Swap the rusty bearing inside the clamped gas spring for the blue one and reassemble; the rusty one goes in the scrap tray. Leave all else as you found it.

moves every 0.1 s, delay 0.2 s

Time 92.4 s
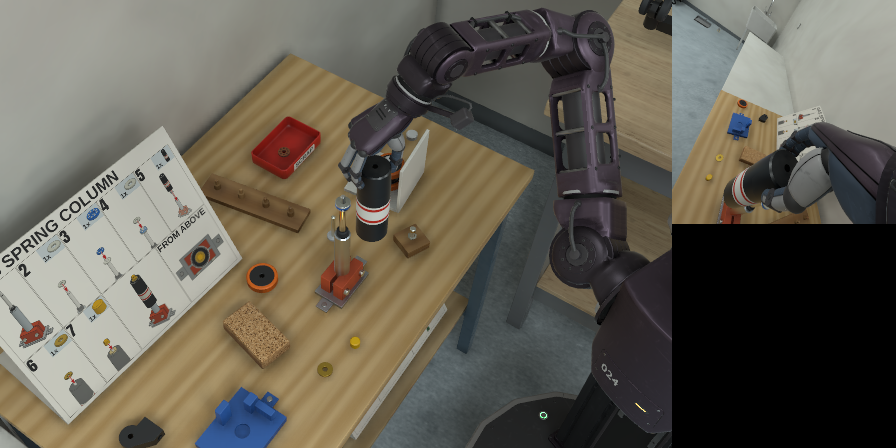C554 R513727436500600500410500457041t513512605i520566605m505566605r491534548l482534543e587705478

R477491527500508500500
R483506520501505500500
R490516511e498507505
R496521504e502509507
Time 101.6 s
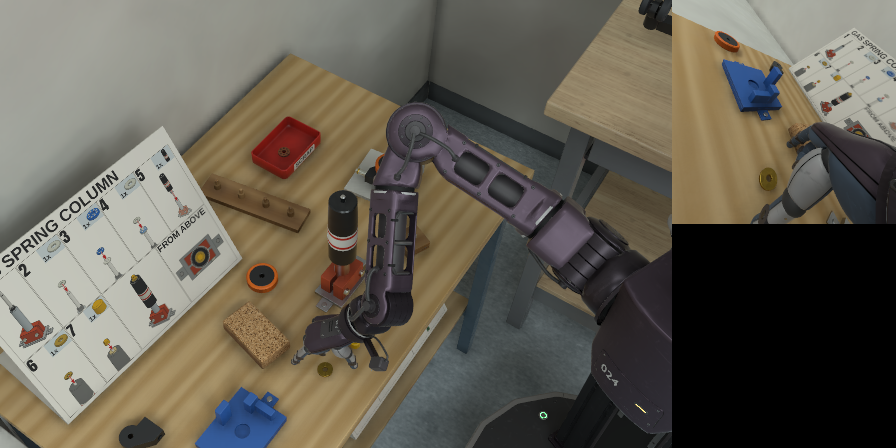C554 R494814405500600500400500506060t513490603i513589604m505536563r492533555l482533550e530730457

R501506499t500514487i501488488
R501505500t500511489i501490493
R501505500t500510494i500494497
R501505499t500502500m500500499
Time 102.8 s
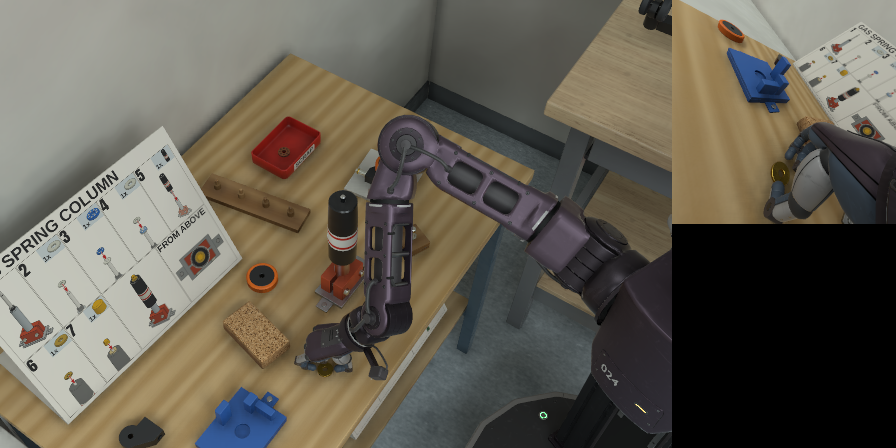C554 R494821404500600500400500506017t514518590i514558590m505536561r492534555l482533549e527732454

Rt500499501
hold
hold
Rt501505500i501495500
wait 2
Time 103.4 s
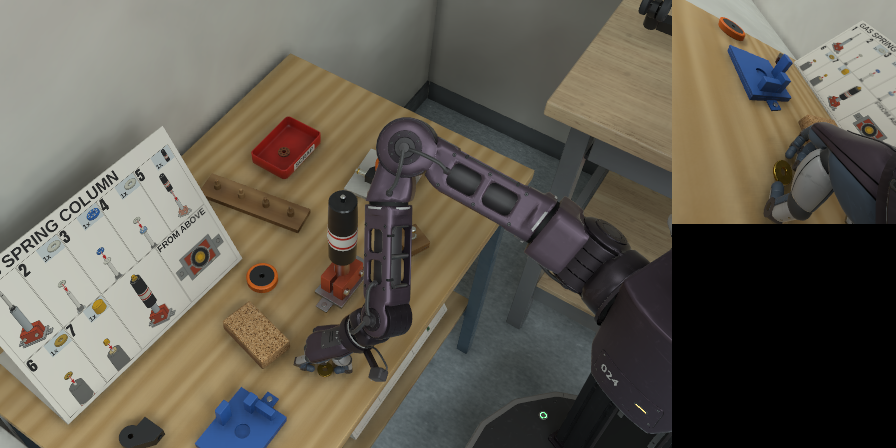C554 R494822405500600500400500506020t513517591i514562591m505536562r492534555l482533550e527733453

Ri500495501
Rt500502500
Rt500498500i500499500
Rt500501499i501498498m500500499r500500499l500500499
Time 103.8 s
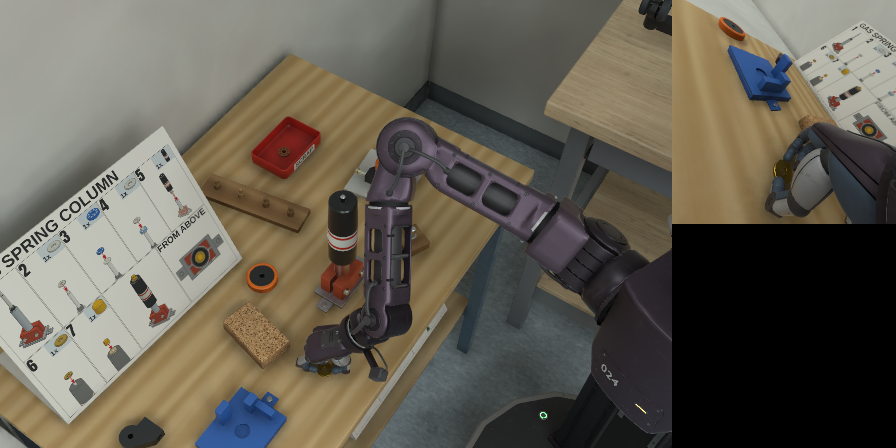C554 R494822405500600500400500506013t514521591i514556592m505536562r492534555l482533550e527733453

Rt500503498m500500497r500500497l500500498
R501498499t500505498i500496498
R501494499i500496499m500500497l501500498
R501488499t500504499i500494499m500500497r500500498l501500498
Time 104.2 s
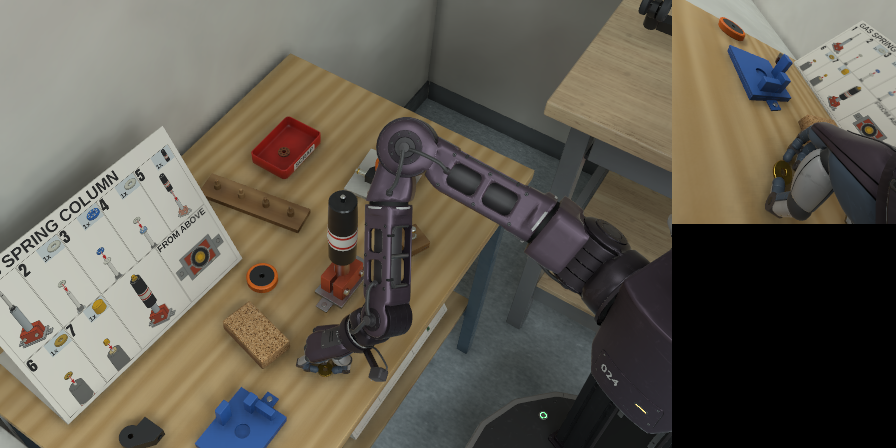C554 R494822405500600500400500506012t514521590i515556591m505536560r492534554l482533549e527733453

R500480500i501494498r500500498
R501474500m500500497r500500498l500500498
R501470501
R501468502m500500497r500500498l500500498e514486513
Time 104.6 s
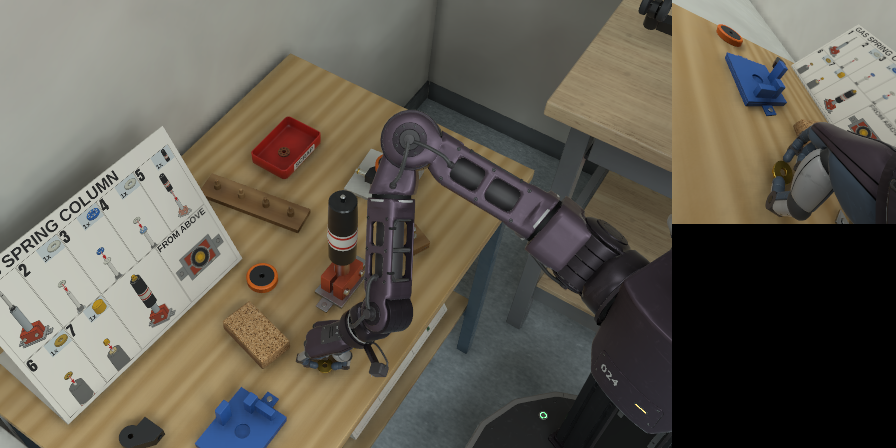C554 R494817405500600500400500506012t514522591i514556592m505536557r492534551l483533547e528731455

R501466504500499500500e517485516
R502460507500497500500e522486519
R503451512500495500500m500501499r500501498l500501499e531484526
R504444516500493500500e538478526
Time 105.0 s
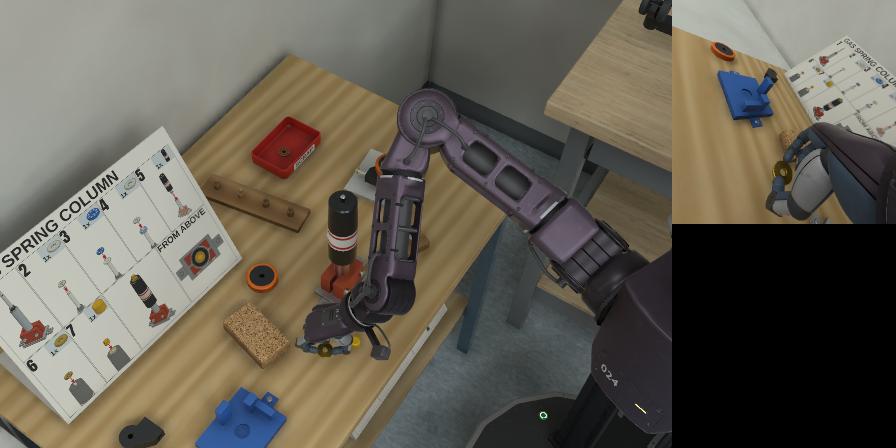C554 R494804406500600500400500506012t514521591i514556592m506536554r492533549l482533545e533726460

R504439519500493500500e543469521
R504438520501493500500e545463515
R504438520501493500500e546465510
R504439520500492500500r499501499l500501499e545472509
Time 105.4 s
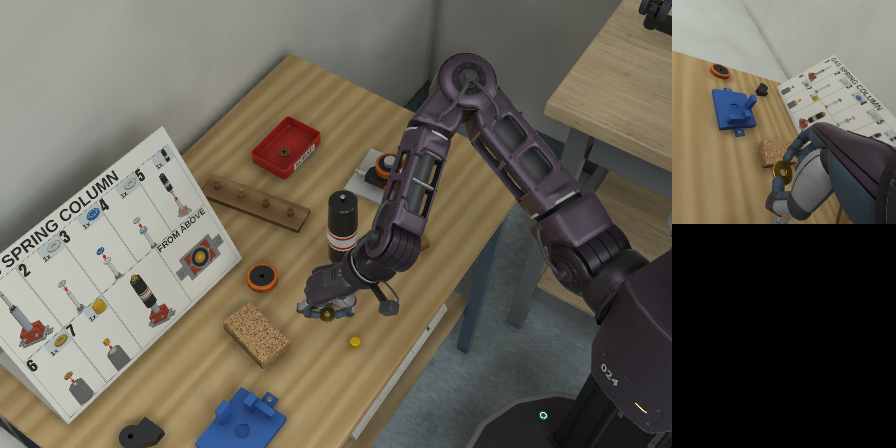C554 R496784412500600500400500497012t514521591i514556592m505537553r492534548l482534544e547718469

R504440521500492500500
R505444525500492500500
R506450532501491500500
R508463540500491500500
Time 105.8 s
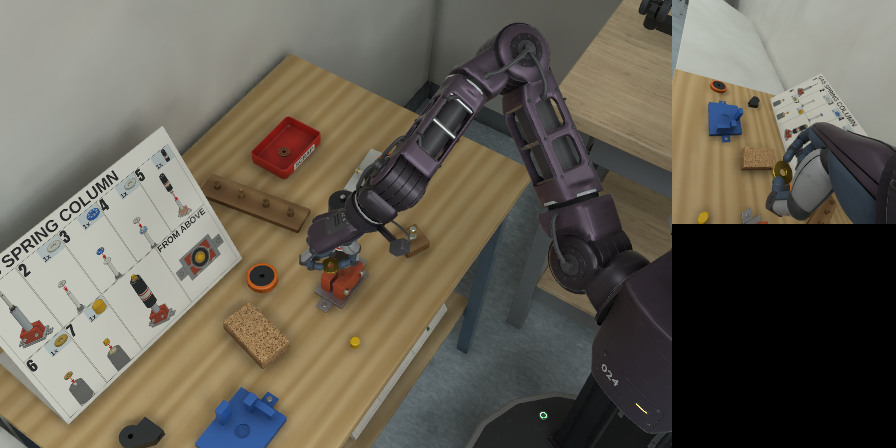C554 R497761420500600500401500487012t514521591i514556592m505537553r491535547l482535543e563707473

R509478548501491500500
R509494549501492500500
R507505544501493499500
R505513531501495499500
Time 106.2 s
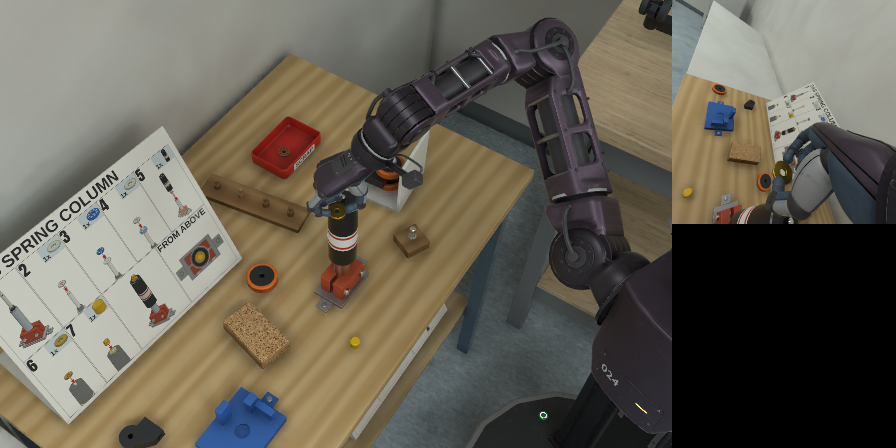C554 R499749434499600499403499477012t514521591i514555592m505537553r491535547l482535543e576711480

R503516518
R502513507501499500500
hold
R500502499
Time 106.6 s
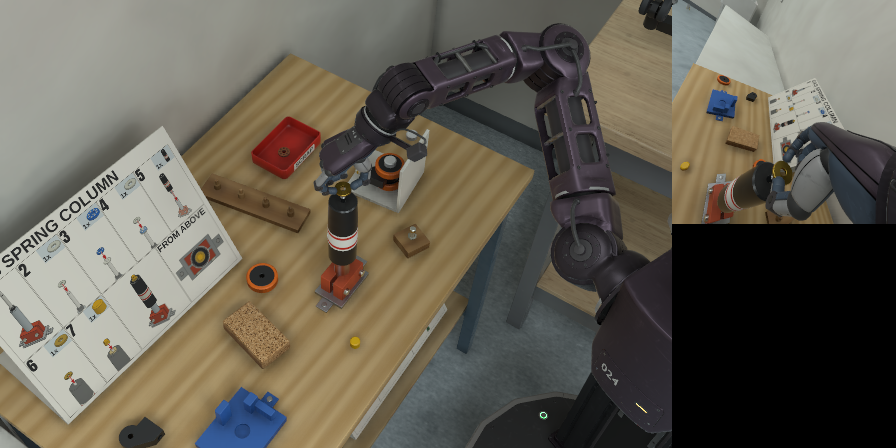C554 R502752448500600500404500470012t514521591i514555592m505537553r491535547l482535543e583718485

hold
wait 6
R499500498
hold
hold
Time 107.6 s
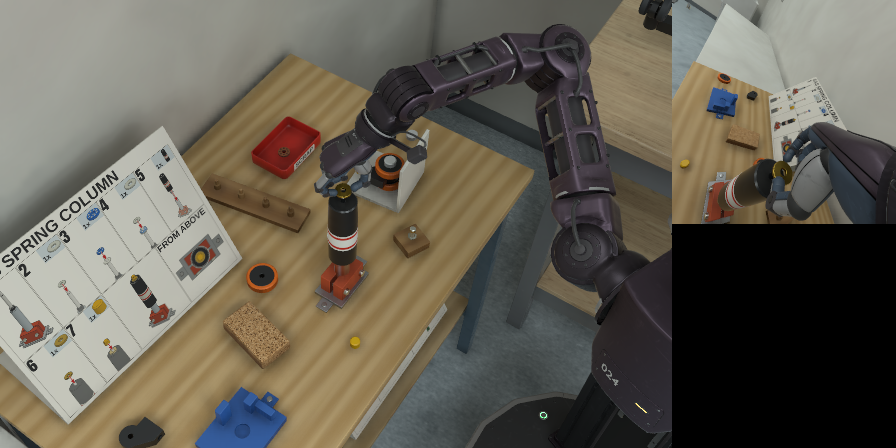C554 R502754448500600500405500470012t514521591i514555592m505537553r491535547l482535543e583718485

hold
R501503498
R501507498
R501509498
R501508498
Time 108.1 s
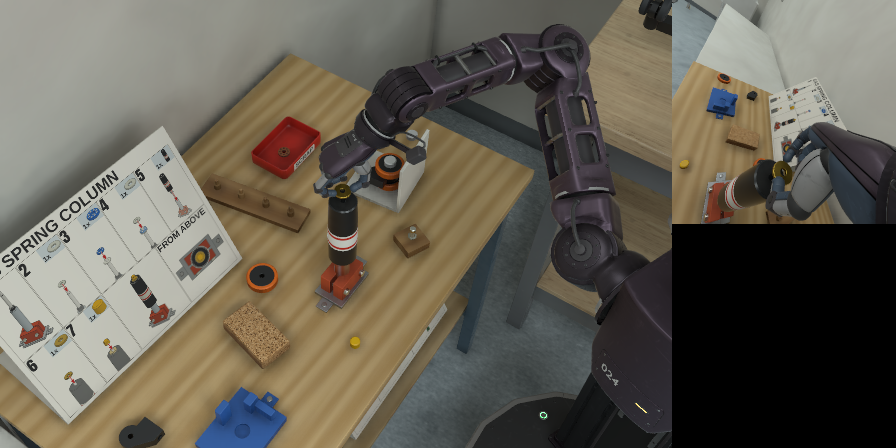C554 R501754448500600500405500470012t514521591i514555592m505537553r491535547l482535543e583718485

R501507498
R500507499
R500505499
hold
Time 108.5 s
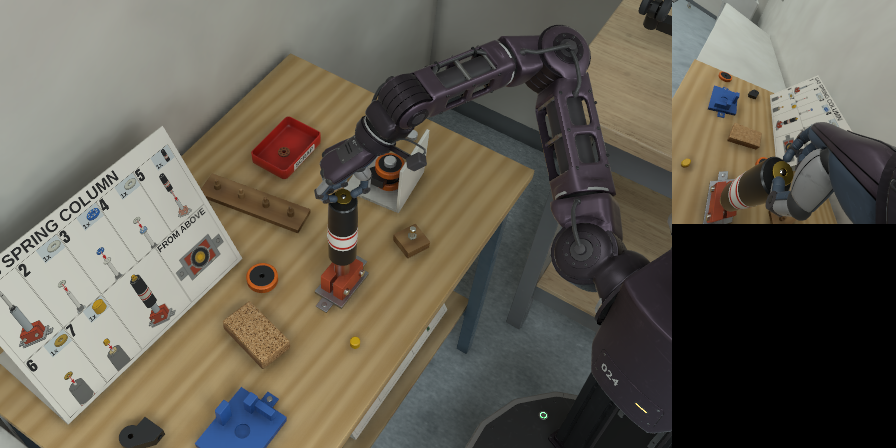C554 R502757448500600500405500470012t514522591i514556592m505537553r491535547l482535543e583719485

hold
Ri501495498r500501500
Rt500501499i500498499
Rt500499500i500501500r500499500
Rt500496500i500503500r500499500
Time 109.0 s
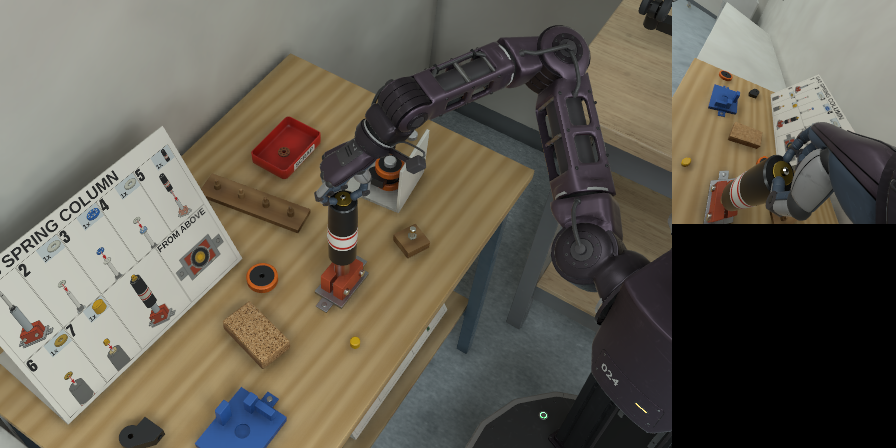C554 R502759448500600500405500470012t514522591i514556592m505537553r491535547l482535543e583719485

Rt499495500i499505500
R500500499i499505500m500499503r500500502l500499501
Rt500499500m500500505r500499503l501498504
Rm500500505r500499506l500499503
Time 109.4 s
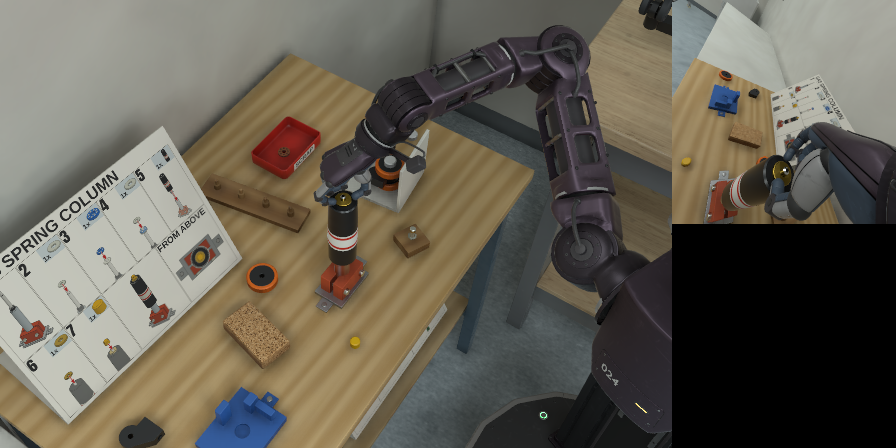C554 R502759448500600500405500470017t514518591i514558592m505537553r491535547l482535543e583719485

R500498499m500500505l500499505
R500488498m500500505l500499503
R500478497r500500502l501499503
R499472493r500500502
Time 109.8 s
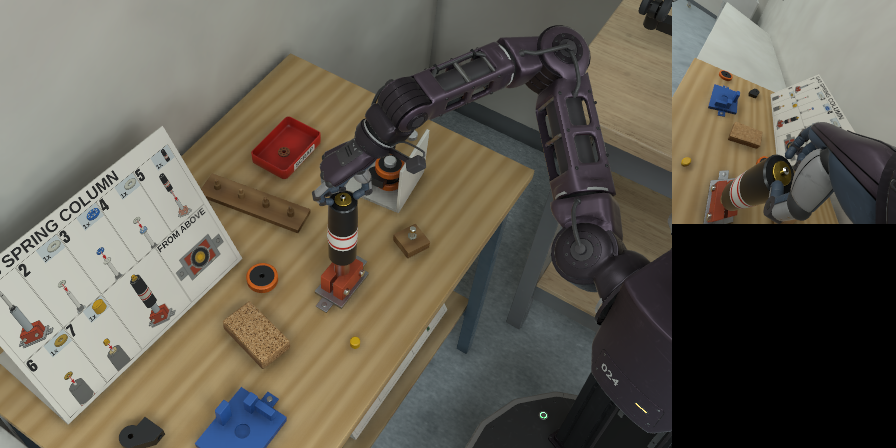C554 R502759448500600500405500470019t514517591i514561592m505537558r492534551l482534546e583719485

R499475487500499500500
R497491476500498500500l500500501
R495509466500496500500r500500501
R494528459500495500500
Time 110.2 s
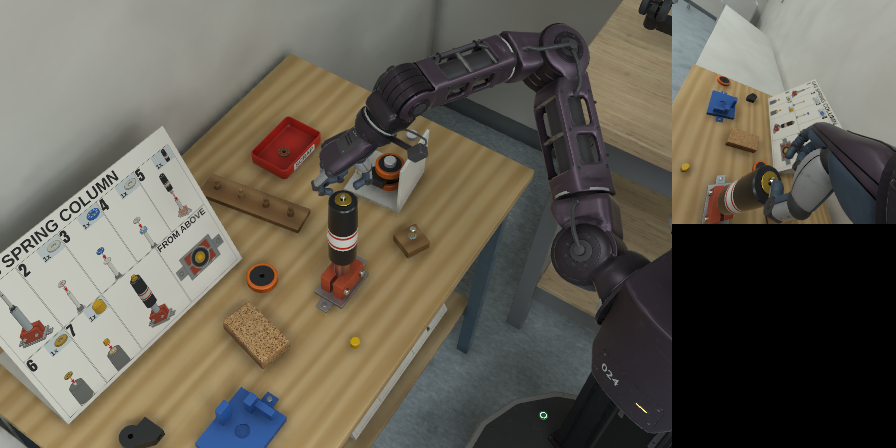C554 R501750446500600500405500470019t514517591i514561592m505537562r492534555l482533549e582717484

R495539457500494500500
R499546459500494500500
R502549464500495500500
R505553470500495500500
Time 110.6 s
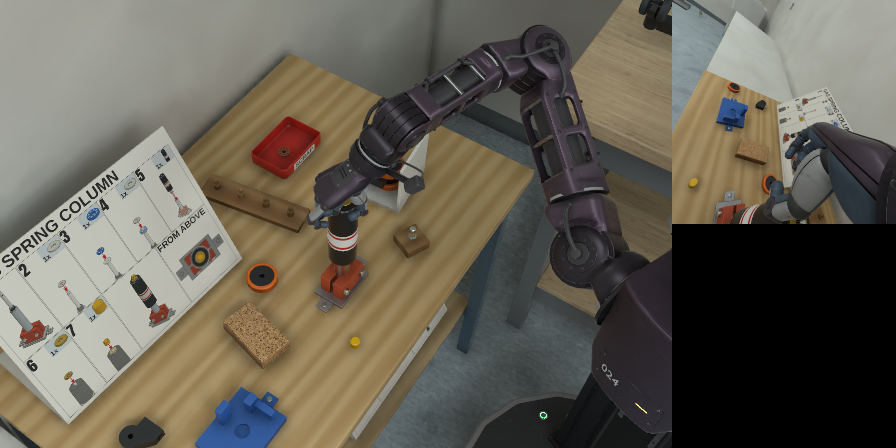C554 R500758432500600500407500464019t514517591i514561592m505537562r492533556l482533550e574717483

R507555475499494500500
R510557481499494500500
R513557487500495500500
R514557492500495501500
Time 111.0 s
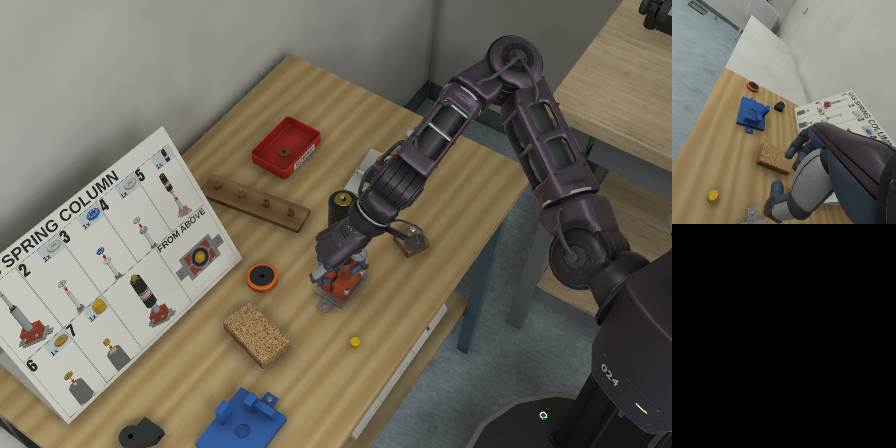C554 R501777421500600500409500458019t514517591i514561592m505537562r492533556l482533550e564722482

R512555495500495501500
R509549497
R506541498
R503530499
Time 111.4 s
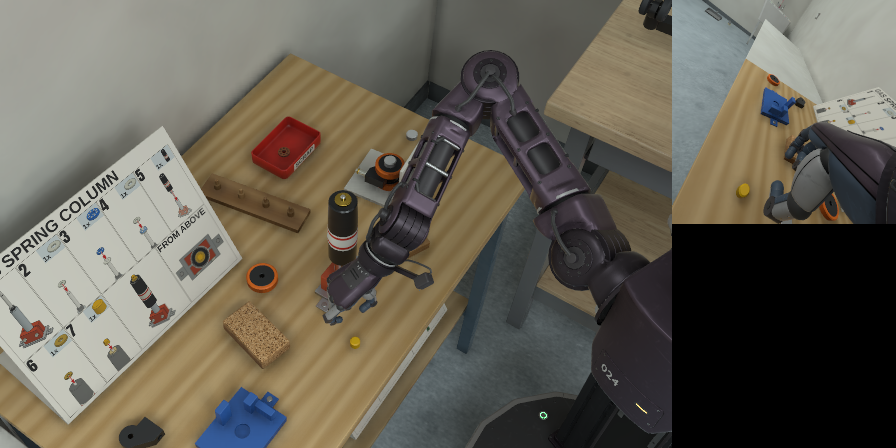C554 R505797417500600500412500452019t514517591i514561592m505537562r492533556l482533550e558729482

R501521499
R500511500
hold
hold
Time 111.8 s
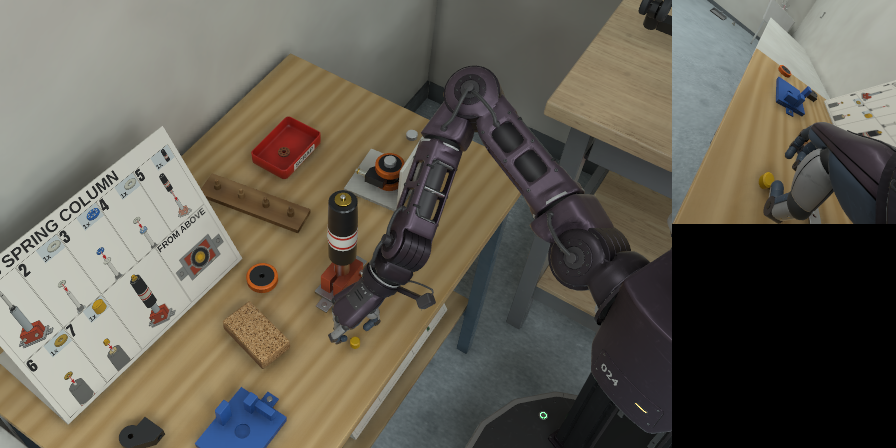C554 R507811417500600500413500451019t514517591i514561592m505537562r492533556l482533550e555736481

hold
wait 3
R501504499t500502499i500498499
R501509500t500505498i501495498m500500498r500500498l500501498
R501513500t500502499i500498499m499500500r500501500l501500500
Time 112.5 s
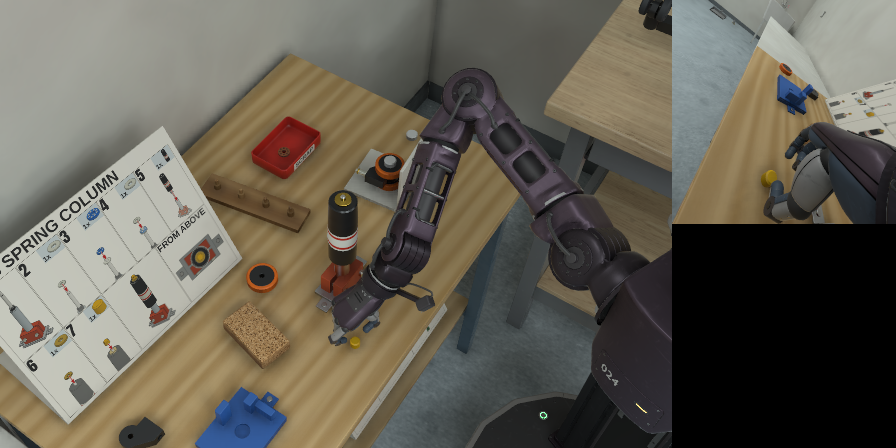C554 R507813417500600500413500451019t514517591i514561592m505537562r492533556l482533550e554737481

R500513500t500503499i500497499m500500499r500500499l500500499
R500511499t500499501i500500501m500500501r500500501l500500501
R500510499t500502500i500497500m500500499r500500499l500500499
R501507499t500499501i500501501m500500501r500500501l500500501
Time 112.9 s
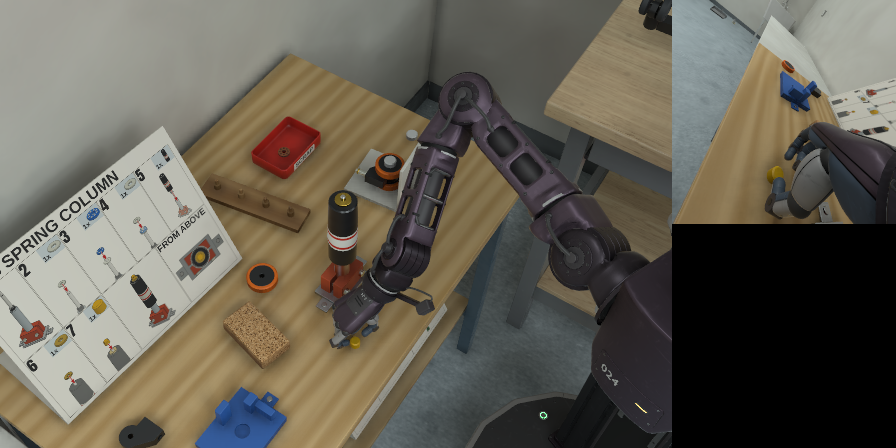C554 R507817417500600500413500451014t514521590i514558590m505537562r492534555l482533550e553739481

hold
hold
hold
Rt501505500i501495500
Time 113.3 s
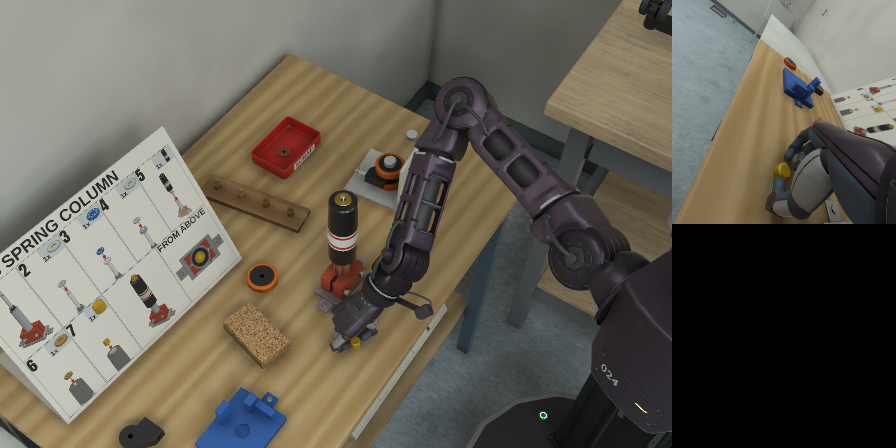C554 R507820417500600500413500451014t514521590i514558591m505537562r492534555l482533550e552740480

hold
Ri500495500
Ri500495500
Ri500495500
Rt499498500i500499500
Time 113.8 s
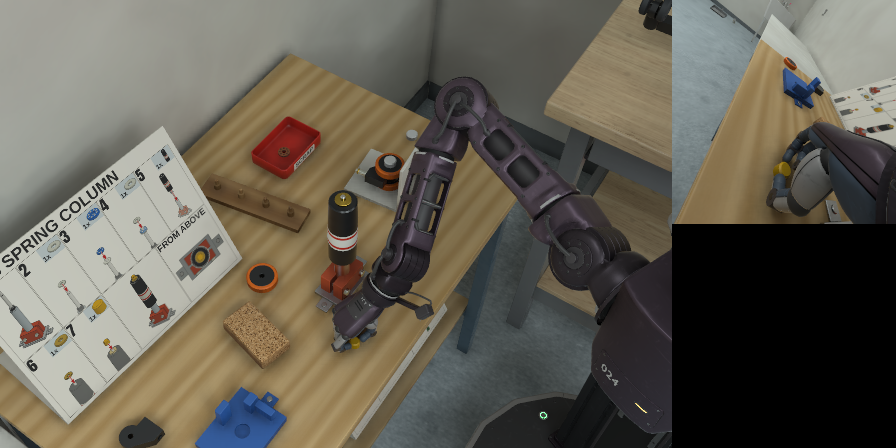C554 R507820417500600500413500451008t515525590i515554591m505537562r492534556l482533550e552740480

Rt500501498i501498498m500500499r500500499l501500499
Rt500503498i501497498m500500497r500500497l501500498
R500498499
R500490499t500505499i500496499m500500497l501500498
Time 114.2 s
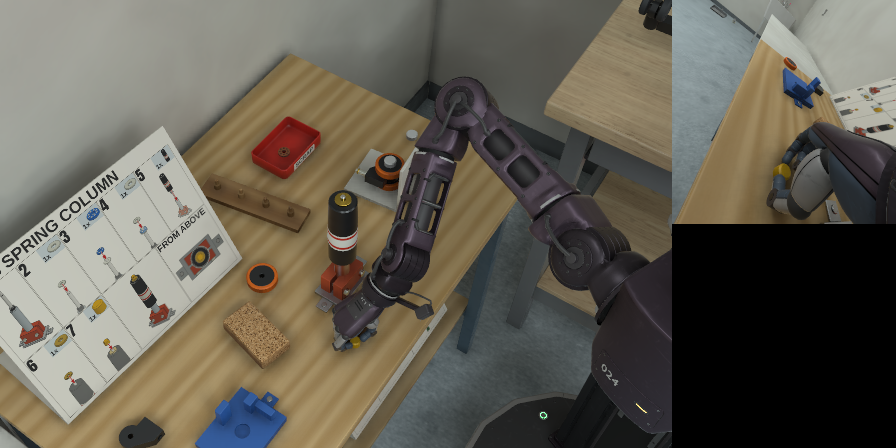C554 R507820417500600500413500451008t514524590i515552592m505537562r492534556l482533550e552740480

R500480499i500495499m500500497r500500498l501500498
R500473500t501505499r500500498
R500471500m500500497r500500498l500500498
R500471500t501506498i501494497r500500498l500500498
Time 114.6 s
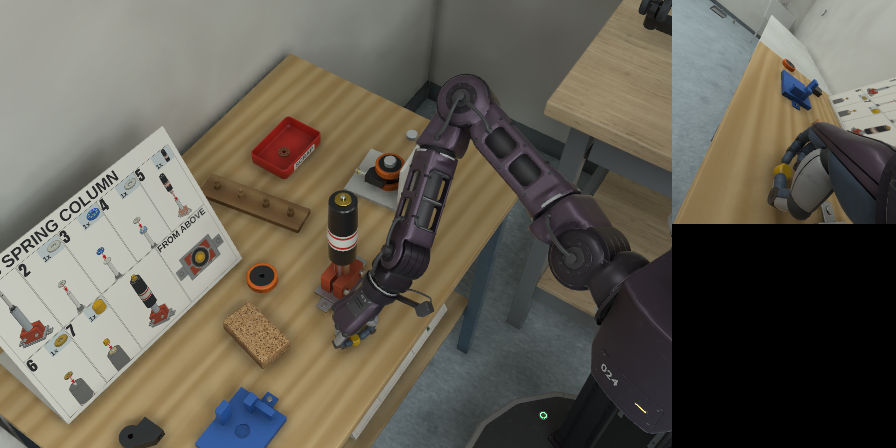C554 R507817417500600500413500451006t514525590i515551592m505537558r492534553l483533548e553738481

R500469501m500500498r500500498
R500463503500501499500m500500498r500500498l500500498
R500455504500502499500i501493497m500500498r500501498
R499447506500504500500t500507498l500501499
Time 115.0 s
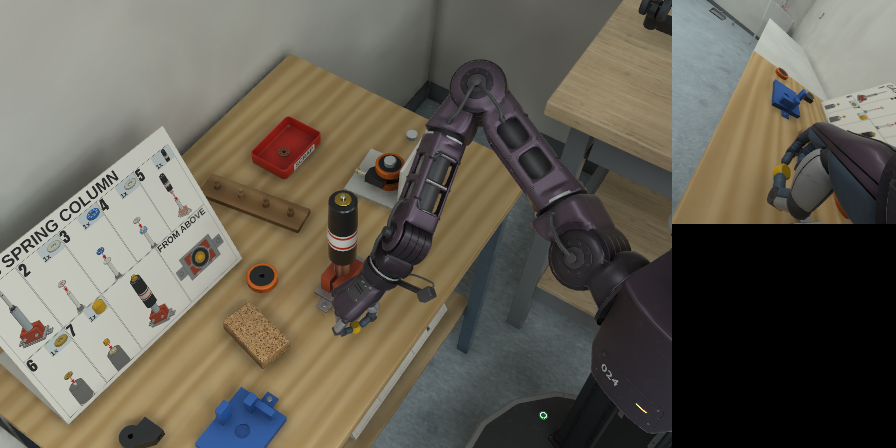C554 R507806418500600500413500451006t515525590i515551592m505537555r492533550l483533545e557732481

R498443508500505500500m500501499l500501499e526468498
R498440509500505500500t501508497m500501499r500501499
R498440509500505500500i501492496l500501499
R498441510500505500500
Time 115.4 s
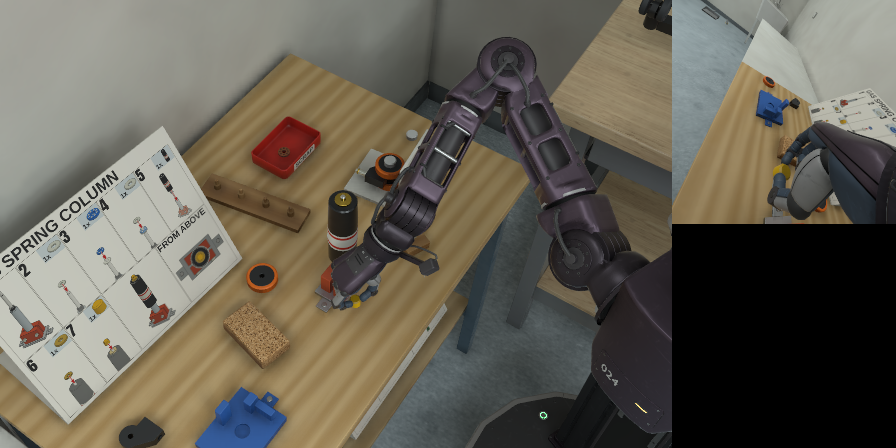C554 R507790420500600500411500454006t515525591i515551592m505537554r492534548l482533544e565719481

R498442513500505500500r499501499
R496447521499505500500
R495454530499505500500
R493466539500505499500
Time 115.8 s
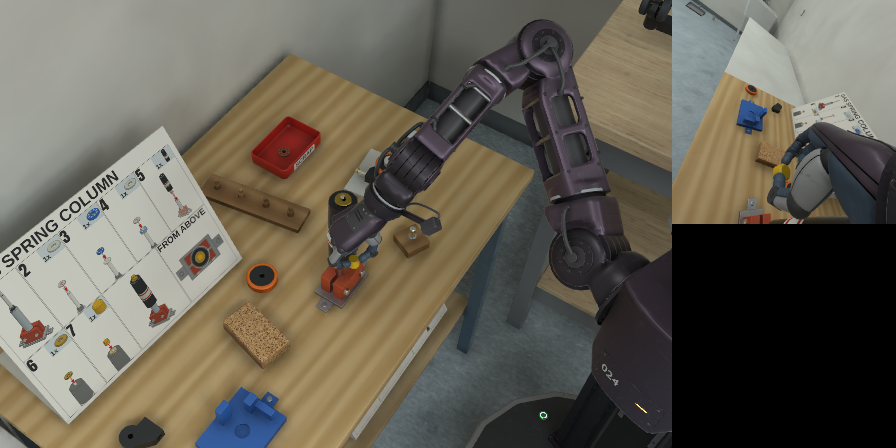C554 R506767424500600501408500460006t515525591i515551592m505538553r492535548l482535543e575711480

R492478543500505499500
R492490540501505500500
R493499532501504500500
R496507520
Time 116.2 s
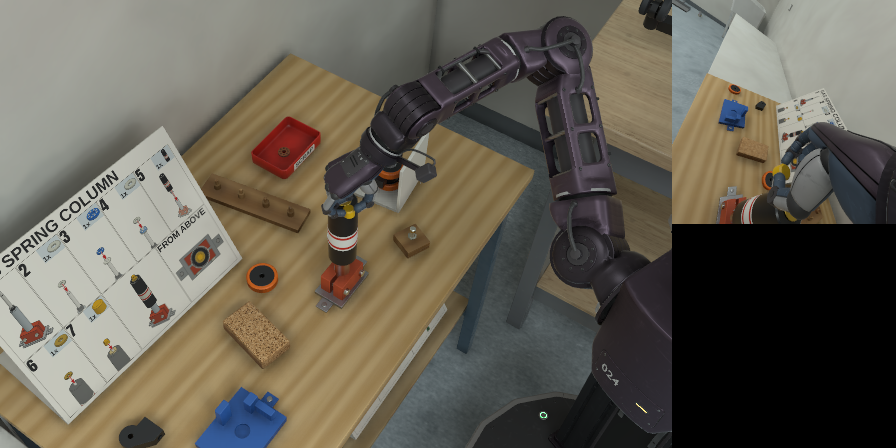C554 R504751436500600500406500466006t515525591i515551592m505538553r491536547l482535543e582711482

R498511510
R499509502
R500504499
hold
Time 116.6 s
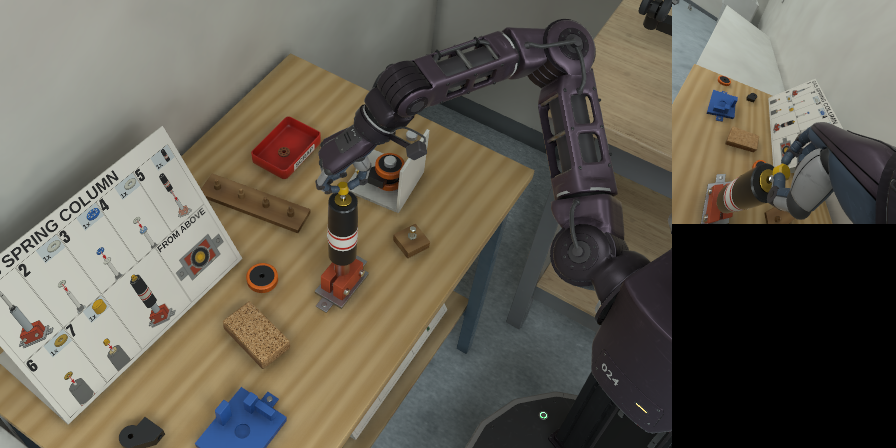C554 R501752448500600500405500470006t515525591i515551592m505538553r491536547l482535543e584714483

hold
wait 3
R500503499
R500506500
R500507500
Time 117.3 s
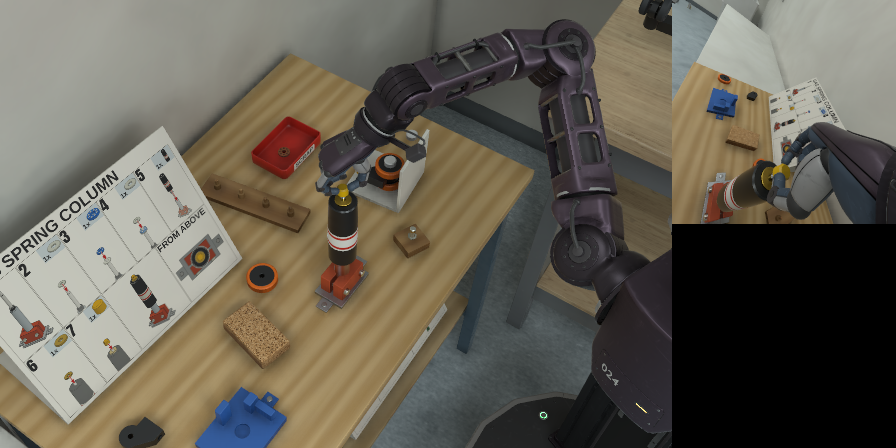C554 R501753448500600500405500470006t515525591i515551592m505538553r491536547l482535543e584714483

R500506499
R500505498
R500505498
hold
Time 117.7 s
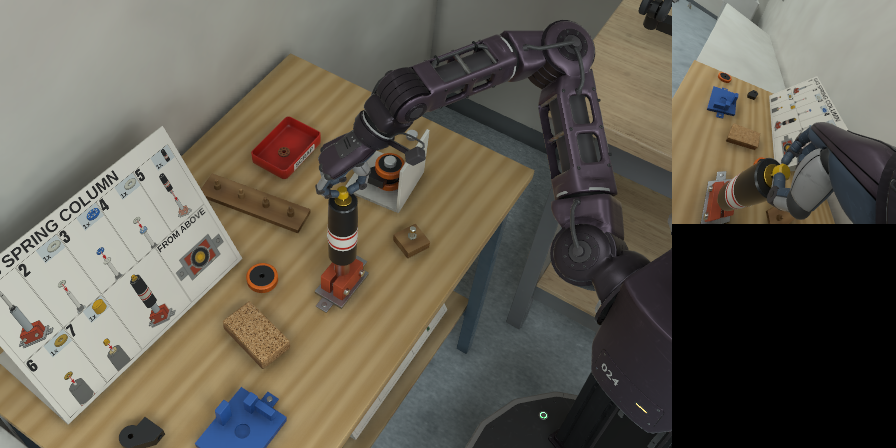C554 R501755448500600500405500470006t515525591i515551592m505538553r491536547l482535543e584715484

hold
hold
Rt499505498i501494497
Rt500502499i501498499
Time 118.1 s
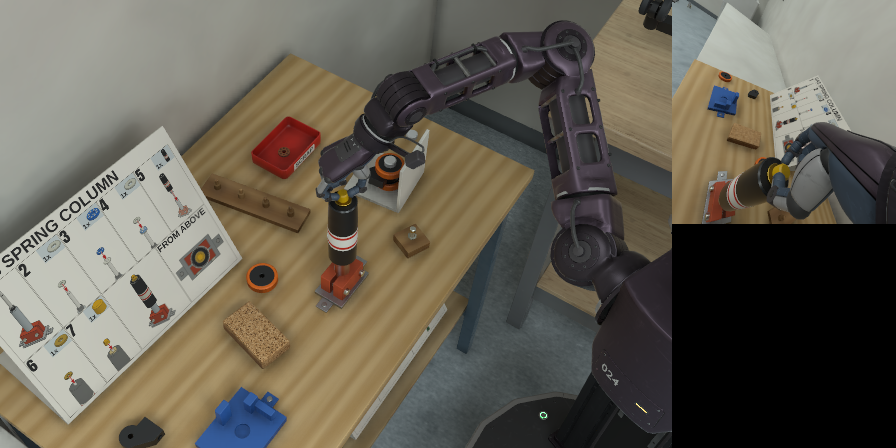C554 R501757448500600500405500470006t515525591i515550592m505538553r491536547l482535543e584715484

Rt500499500i500501500
Rt500497500i499503500
Rt500496501i499504500
Rt500497500
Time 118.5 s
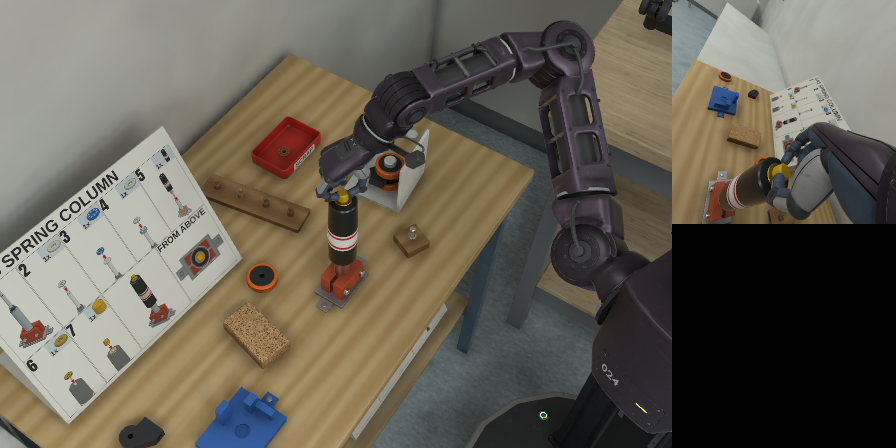C554 R501757448500600500405500470007t515525591i515551592m505538553r491536547l482535543e584715484

Rt500500499i500503500m500499502r500500501l500500501
R500496499t500502499m500499505r500500503l500499503
R500492499t499502500r500499503
R500490500i500500499m500500505r500499505l501499504
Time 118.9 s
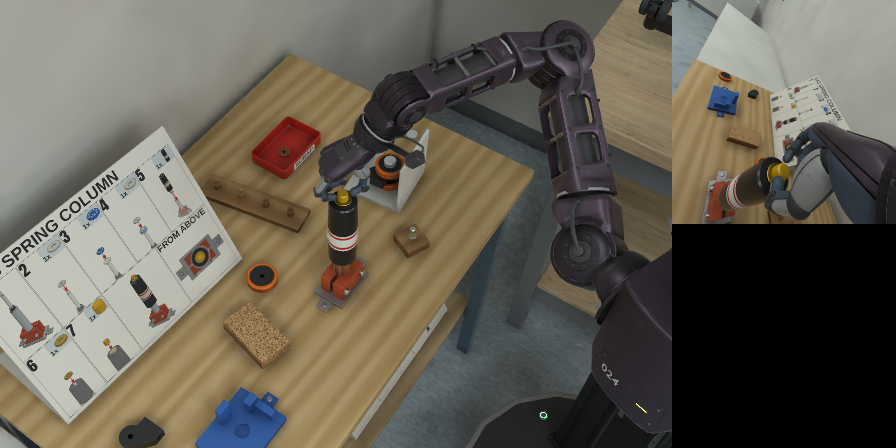C554 R501757448500600500405500470012t515522591i514555592m505537554r491536548l482535543e584715484

R500492501m500500505l500500503
R500495501r500500503
R500498500m500500503l500500501
Rr500500502l500500501
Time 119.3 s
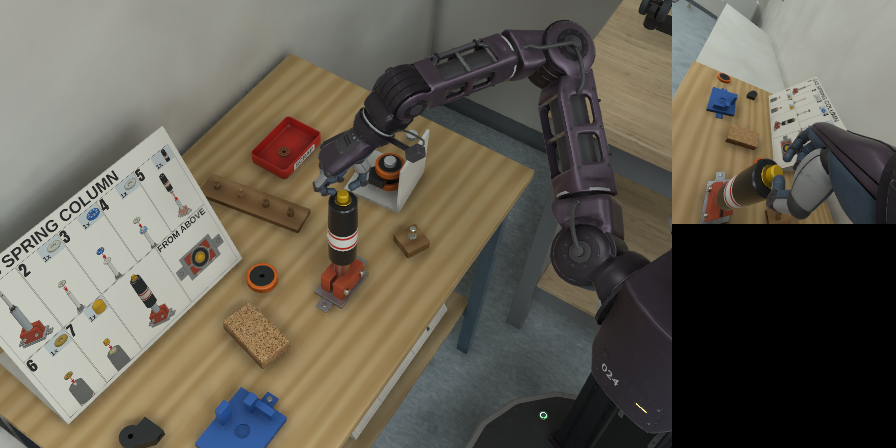C554 R501753449500600500405500470010t514523591i515556591m505537560r491534553l482534548e584715484

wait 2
Rt500505499i500495500r500499501l501499501
hold
Rt500504500
Ri500495500
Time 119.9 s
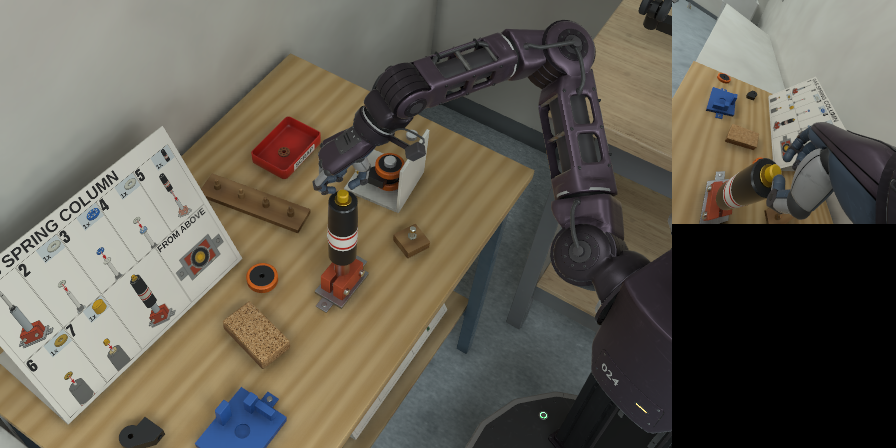C554 R501753449500600500405500470010t514524591i515556591m505537562r491534555l481534549e584715484

Ri500495500
Rt500496500i501495500
Ri501495500
Ri501495500
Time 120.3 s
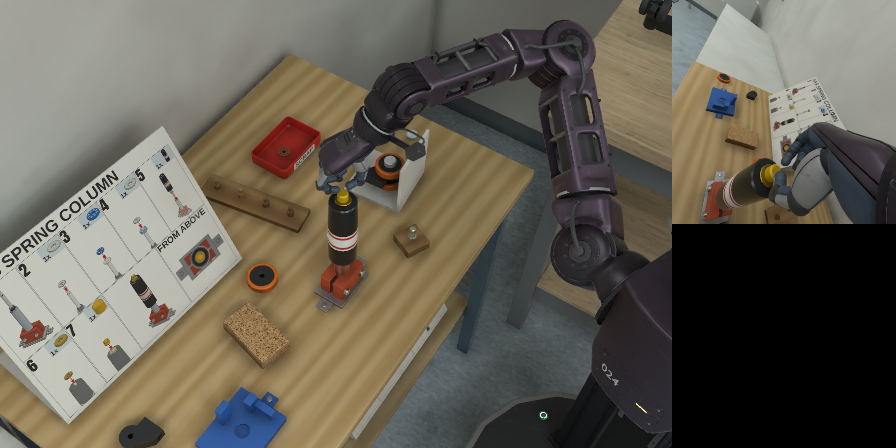C554 R501753449500600500405500470002t514528591i515550592m505537562r491534556l482533550e584715484

Rt500503499i500499499
Rt500507498i500498498m500500498r500500498l500501499
Rt500505500i500499500m499500500r501500500l500500501
Rt500504501m500500501r500500501l500500501
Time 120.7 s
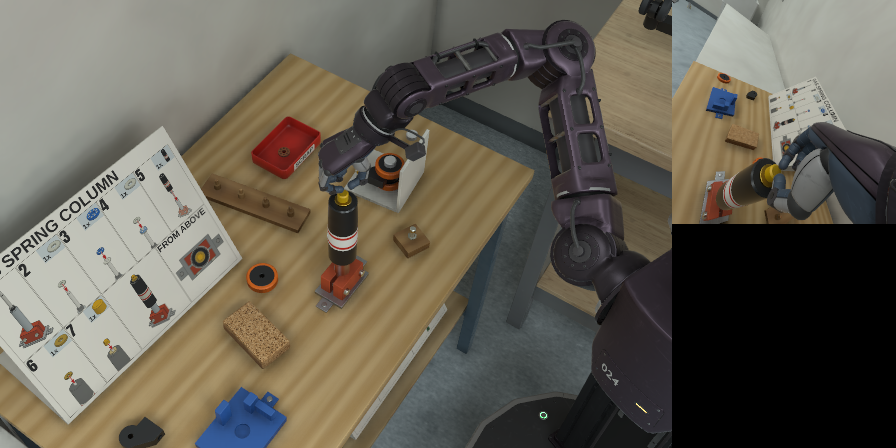C554 R501753449500600500405500470003t514524591i516544592m505537562r491534556l482533550e584715484

Rt500504501i500499501m500500501r500500501
Rt500504500
R500501499t500505500
R500503499t500501499
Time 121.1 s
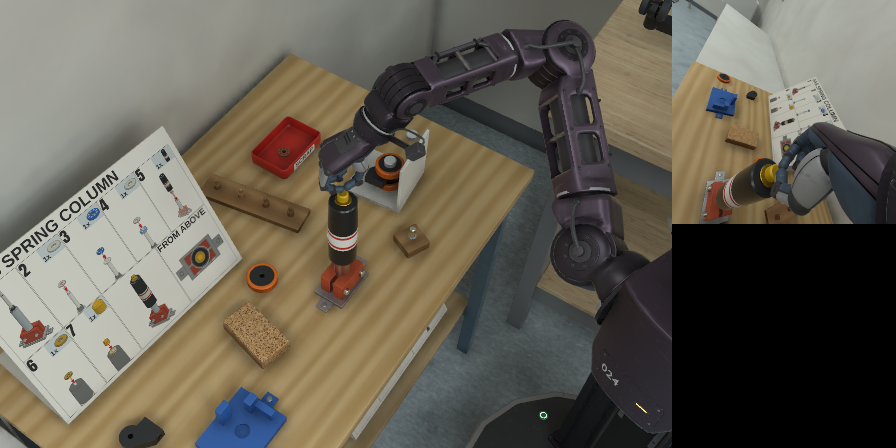C554 R501753449500600500405500470000t514532591i516543592m505537562r492534556l482533550e584715484

R500505499t501502498i501497498m500500499r500500499l500500499
R500505498t501502498m500500497r500500498l501500498
R500505498r500500497
R500505498m500500497l501500498
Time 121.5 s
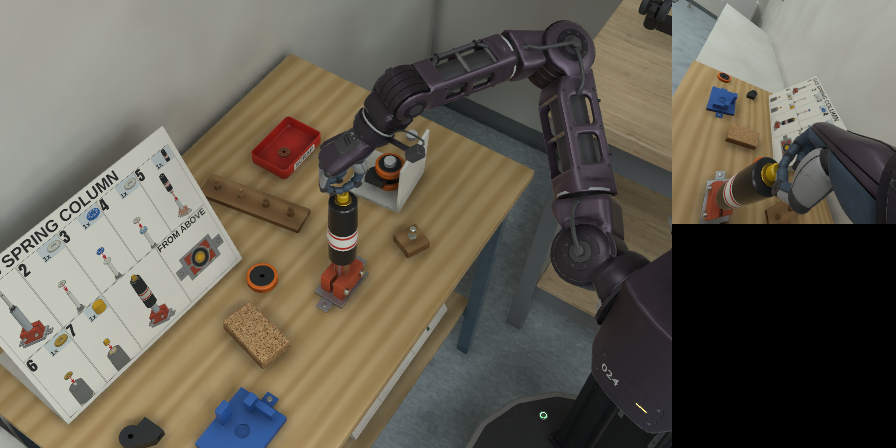C554 R501754449500600500405500470000t514533590i516543592m505537562r492534556l482533550e584715484

R500506499m500500498r500500498l500500498
R500508499500500500500t500505498i500496498m500500498r500501498
R500510499t501507497i501494497m500500497r500500498l500500498
R500511499r500500498
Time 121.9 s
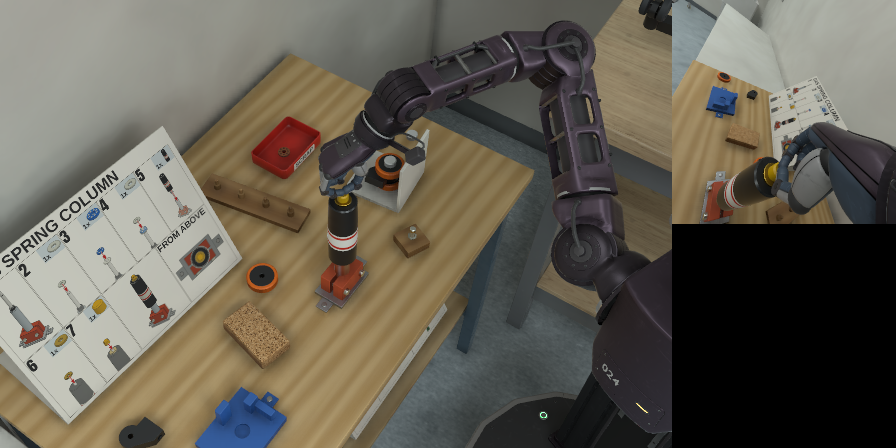C554 R501755449500600500405500470000t515533590i517542590m505537559r492533553l482533548e584715484

R499513500m500500497r500500498l501501498
R500515500r500500498
R499517500m500500498r500501498l500501498
R499518500m500501498
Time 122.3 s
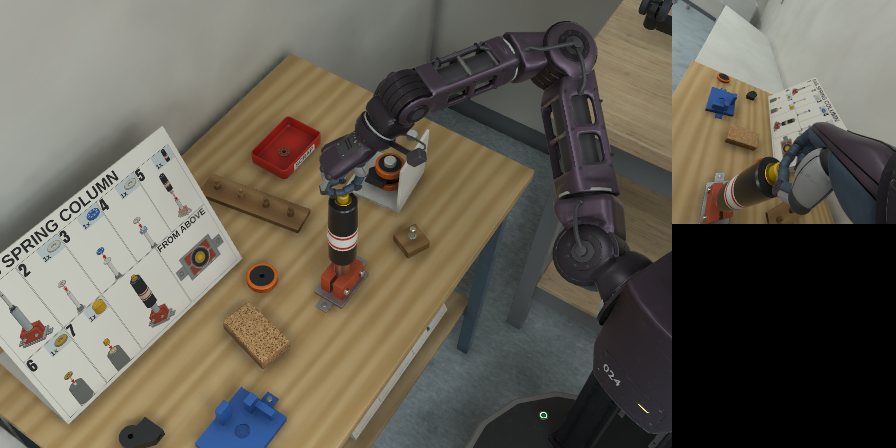C554 R501756449498600500405498470000t514534589i516542590m505537556r492534550l482533546e584716484

R498501500500500499500r500501498
Rl500501499
R499501499r500501499
hold
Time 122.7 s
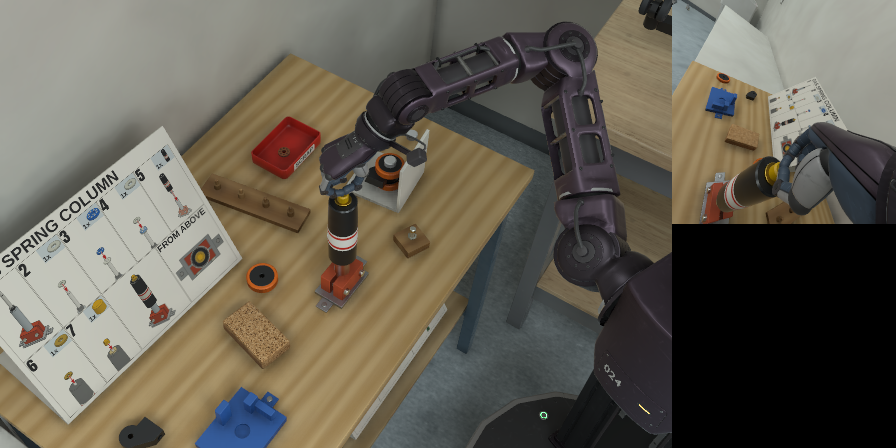C554 R501756449499600499405499470000t514533589i516542590m505538553r492535548l482534544e584716484

Rr499501499
hold
R501498499501500498500t501505498i501496498r500501500
R501488499t500496501i499506501m500499504r500499502l501499502
R502475500t499485502i497519501m500500506r500498505l500499504
